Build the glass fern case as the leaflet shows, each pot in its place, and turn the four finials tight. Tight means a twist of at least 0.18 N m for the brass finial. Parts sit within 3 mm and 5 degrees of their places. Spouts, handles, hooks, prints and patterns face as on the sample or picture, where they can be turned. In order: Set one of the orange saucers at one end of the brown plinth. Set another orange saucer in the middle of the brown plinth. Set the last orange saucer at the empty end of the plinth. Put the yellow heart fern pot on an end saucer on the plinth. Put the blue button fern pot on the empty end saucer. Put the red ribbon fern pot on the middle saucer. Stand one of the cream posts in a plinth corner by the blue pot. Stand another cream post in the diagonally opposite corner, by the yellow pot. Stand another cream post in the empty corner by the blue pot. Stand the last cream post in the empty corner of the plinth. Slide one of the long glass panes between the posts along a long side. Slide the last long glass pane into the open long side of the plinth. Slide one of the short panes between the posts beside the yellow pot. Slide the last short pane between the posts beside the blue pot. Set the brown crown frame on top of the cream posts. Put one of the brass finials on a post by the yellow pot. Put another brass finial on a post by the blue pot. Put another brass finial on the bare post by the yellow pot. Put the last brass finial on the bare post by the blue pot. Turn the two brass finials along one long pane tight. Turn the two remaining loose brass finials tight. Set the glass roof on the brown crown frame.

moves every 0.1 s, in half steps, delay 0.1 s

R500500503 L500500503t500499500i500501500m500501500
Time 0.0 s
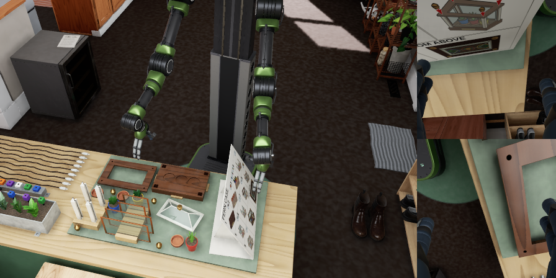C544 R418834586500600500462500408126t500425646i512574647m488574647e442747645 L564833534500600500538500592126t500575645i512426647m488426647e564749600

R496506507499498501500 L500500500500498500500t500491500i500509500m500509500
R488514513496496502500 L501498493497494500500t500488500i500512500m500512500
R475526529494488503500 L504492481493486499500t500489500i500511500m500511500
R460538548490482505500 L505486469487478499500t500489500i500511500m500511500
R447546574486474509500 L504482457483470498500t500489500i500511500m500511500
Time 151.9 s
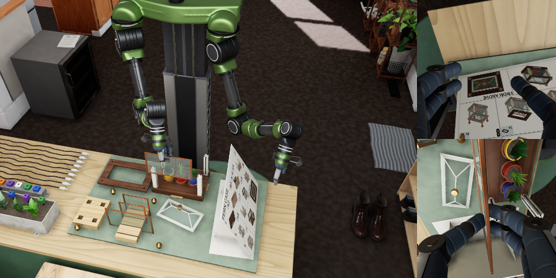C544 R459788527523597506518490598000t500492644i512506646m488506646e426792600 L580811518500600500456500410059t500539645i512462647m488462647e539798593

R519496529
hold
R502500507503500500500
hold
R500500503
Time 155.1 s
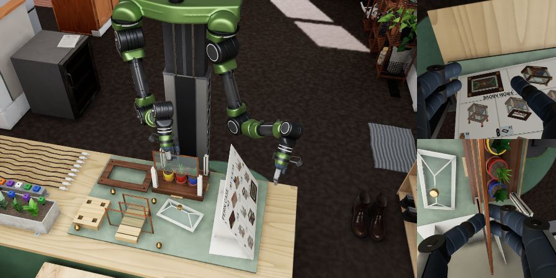C544 R464794532524597510519485597000t500492644i512506646m488506646e426794604 L580811518500600500456500410059t500539645i512462647m488462647e539798593

hold
hold
hold
R499500504
hold
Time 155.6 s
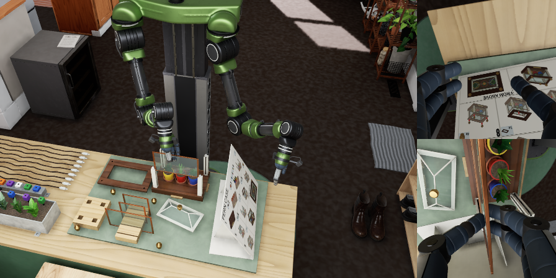C544 R464795532524597510519485597000t500492644i512506646m488506646e426795605 L580811518500600500456500410059t500539645i512462647m488462647e539798593

hold
hold
R497506503
R497514503
R497528503
R499542501
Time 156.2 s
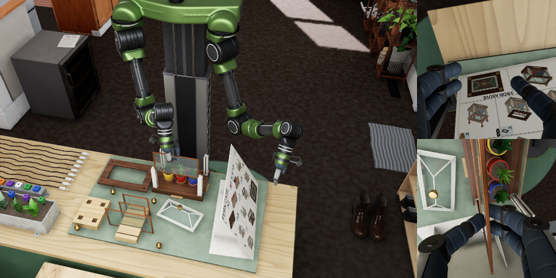C544 R464797532524597510519485597000t500492644i512506646m488506646e426795605 L580811518500600500456500410059t500539645i512462647m488462647e539798593

R499556501
R497566503
R497570503
R497572503
R499572501
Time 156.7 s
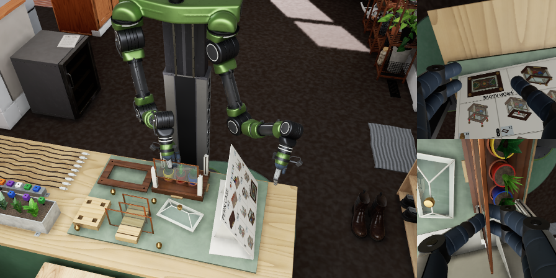C544 R464808532524597511519485597000t500492644i512506646m488506646e423798610 L580811518500600500456500410059t500539645i512462647m488462647e539798593

R499570501
R499564501t500523487m500479488
R497558503
R497546503
R497536503
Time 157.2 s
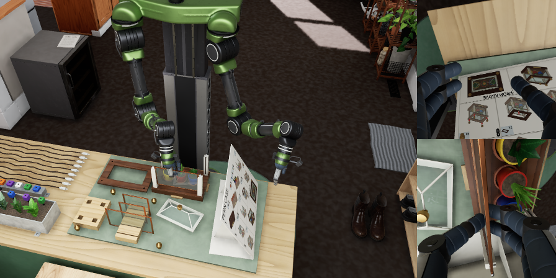C544 R464822532524597511519485597000t500492644i512506646m488506646e421800616 L580811518500600500456500410059t500539645i512462647m488462647e539798593

R499526504
R500516503
hold
R499506501
hold
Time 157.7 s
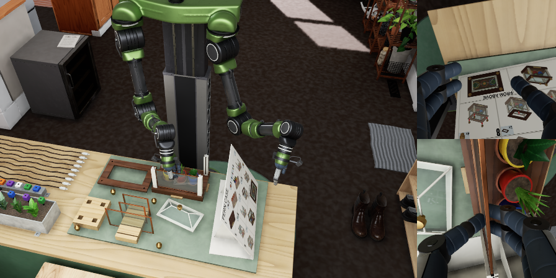C544 R464825532524597510519485597000t500492644i512506646m488506646e420801617 L580811519500600500456500410059t500539645i512462647m488462647e539798593

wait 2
Rt500518491i500483491m500484492
Rt500506498i500494498m500494498
Rt500499500i500501500m500501500
R499508504t500498500i500502500m500502500
Rt500497500i500503500m500503500
Rt500496500i500504500m500504500
hold
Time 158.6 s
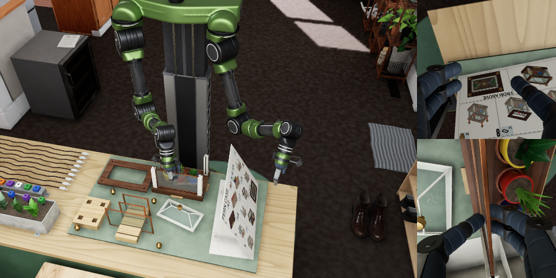C544 R464826532524597510519485597005t500488645i512510647m488510647e420801617 L580811518500600500456500410059t500539645i512462647m488462647e539798593

Ri500504500m500504500
hold
Rt500499501
R499498501t500495501i500505500m500505500
R499492501t500491501i500509500m500509500
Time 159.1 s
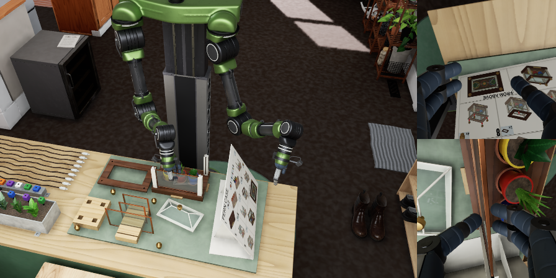C544 R464826532524597510519485597012t500485645i512514647m488514647e420801618 L580811518500600500456500410059t500539645i512462647m488462647e539798593

R499484501t500492500
R499468501m500505500
R497454500
R488446492499502501500
R477448481500502503500t500504500i500495500m500496500
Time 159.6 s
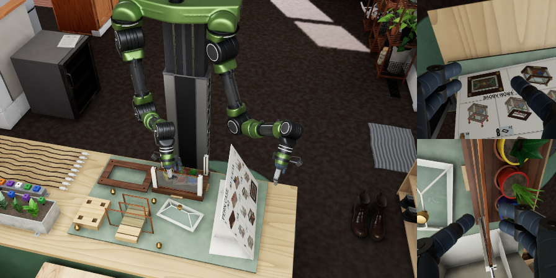C544 R463819532524597510519485597028t500477645i512522647m488522647e421800615 L580811518500600500456500410059t500539645i512462647m488462647e539798593

R459462462500500506500t500505500m500495500
R442478442499500507500i500495500m500495500
R423498422499500510500t500505500i500495500m500495500
R409508409500500511500t500506498i500495498m500495498
R402512400500500511500t500502500i500498500m500497500
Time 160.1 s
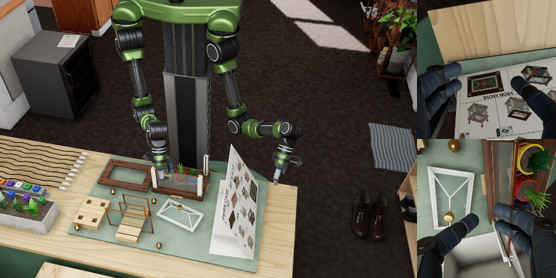C544 R454815522519598510520486597016t500483645i512516647m488516647e421797608 L580811518500600500456500410059t500539645i512462647m488462647e539798593

R399514397500500511500t500505498i500495498m500495498
R398516396499500513500t500499501i500500501m500500501
R398516396499500513500t500504499i500497499m500498499
R398516396500498514500t500498501i500502501m500502501
R399518397502498513500t500498501
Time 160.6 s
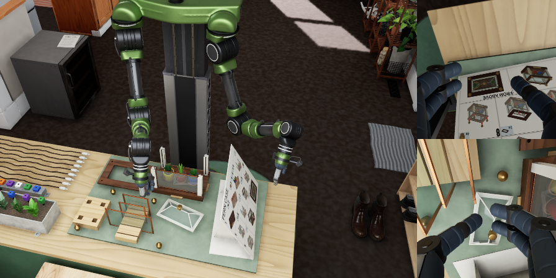C544 R433818500511599511521487597009t500487644i512513646m488513646e417790594 L580811518500600500456500410059t500539645i512462647m488462647e539798593

R407522407500498511500
R418524418502500510500
R437524438500500508500
R456520459
R475514480
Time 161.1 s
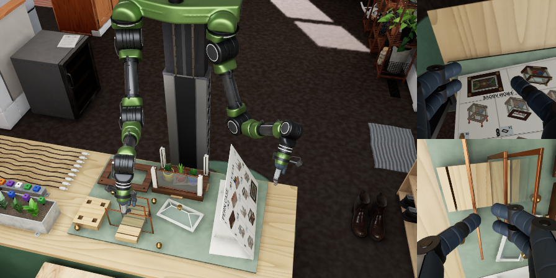C544 R417822483504599513521486597013t500485645i512514646m488514646e412779579 L580811518500600500456500410059t500539645i512462647m488462647e539798593

hold
hold
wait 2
R497506503
R497512503
R497522503
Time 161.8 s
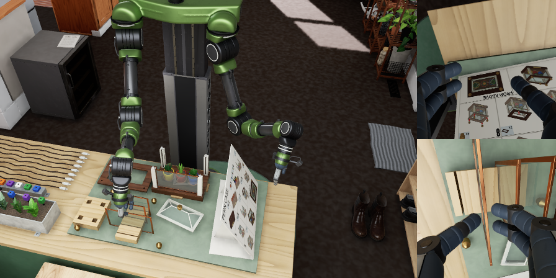C544 R414824481503599513521487597013t500485645i512514646m488514646e411777577 L580811518500600500456500410059t500539645i512462647m488462647e539798593

R497530503
R497534503
R497534503
R497526503499500501500
R497518503
